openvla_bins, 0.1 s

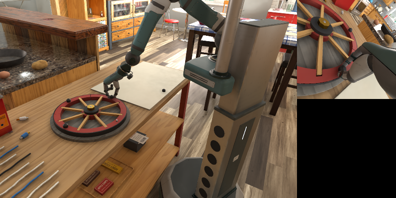R -200 -19 1166, -4 87 49, -100 -3 -3, 7, tips 17 31 125, 16 61 126, 6 45 63. Base. Camera 617, 5 -87 -49

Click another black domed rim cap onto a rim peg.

128 128 128 128 128 128 27 128 126 128 128 130 128 128 128 128 128 128 128
